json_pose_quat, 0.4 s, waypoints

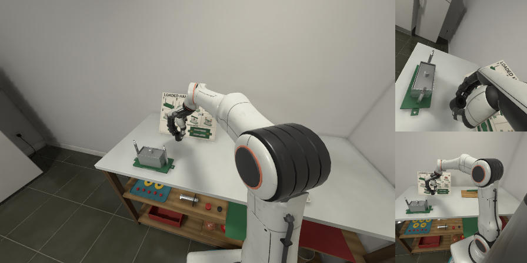R 647 232 162, -1 -1 -100, 73 68 -1, 31, tips 21 40 176, 33 93 178, 8 93 177, -14 61 79, -31 60 72. Base. Camera 29 153 625, 81 -4 -59, -5 -100 0
{"arm": {"position": [0.647, 0.232, 0.162], "rotation": [0.002, -0.398, -0.917, 0.005], "gripper": 0.031, "thumb": [0.021, 0.040, 0.176], "index": [0.033, 0.093, 0.178], "middle": [0.008, 0.093, 0.177], "ring": [-0.014, 0.061, 0.079], "little": [-0.031, 0.060, 0.072]}, "base": [0.000, 0.000, 0.000]}

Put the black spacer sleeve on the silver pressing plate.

{"arm": {"position": [0.598, 0.357, 0.175], "rotation": [0.002, -0.397, -0.918, 0.000], "gripper": 0.017, "thumb": [0.022, 0.054, 0.172], "index": [0.033, 0.087, 0.176], "middle": [0.008, 0.087, 0.175], "little": [-0.030, 0.059, 0.072]}}
